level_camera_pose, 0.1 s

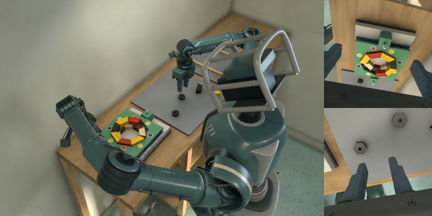R 98 984 1144, -1 100 -1, 62 1 78, 35. L -238 884 747, 18 96 23, -80 0 60, 110. Base. Camera 1139, 0 70 71, 100 0 0
R524746536499600499562501578035 L441721437518596523420500560110 B500500500

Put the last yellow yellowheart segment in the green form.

R538749545500600500571500571035 L441721437517596523420500560110
